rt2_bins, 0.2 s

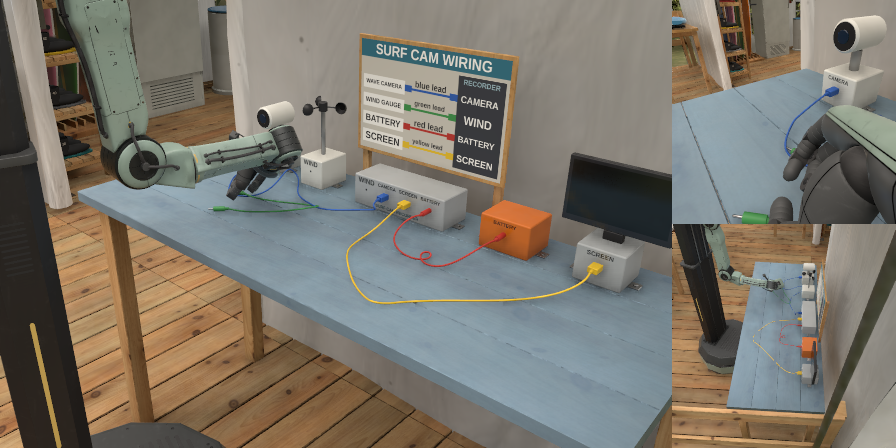R 387 248 843, -50 33 -80, 53 85 2, 10, tips 22 36 129, 23 77 131, 8 52 90, -13 49 79. Base. Camera -137 -1259 1491, 43 80 -42, 88 -48 0

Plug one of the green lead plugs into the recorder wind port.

0 125 124 127 127 126 141 233 128 128 128 128 128 128 128 128 128 128 128 128 128 128 128
